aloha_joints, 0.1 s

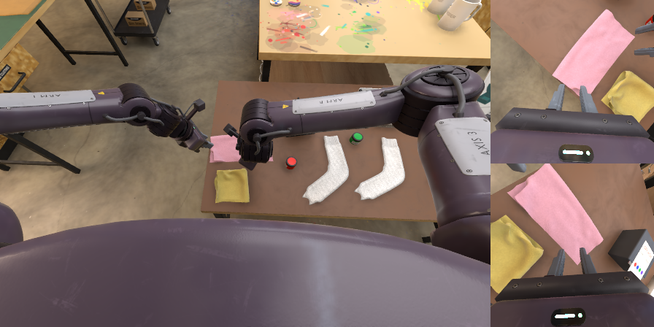R joints 81 15 -106 104 -74 -41 118, 456 -13 76, 46 -2 -89, 76 -50 41, 29. L joints 89 55 -116 110 -37 -11 -95, 491 155 75, 30 -33 -89, -78 -62 -3, 29. Torso joints 747. Base. Camera 119 4 658, 45 2 -89, 5 -100 0
[1.545, 0.966, -2.026, 1.911, -0.648, -0.184, -1.651, 0.26, 1.415, 0.263, -1.852, 1.810, -1.294, -0.708, 2.063, 0.26, 0.747, 0.000, 0.000, 0.000]

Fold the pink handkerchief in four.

[1.549, 0.895, -1.990, 1.840, -0.748, -0.137, -1.472, 0.26, 1.455, 0.210, -1.878, 1.779, -1.271, -0.640, 2.215, 0.26, 0.748, 0.000, 0.000, 0.000]
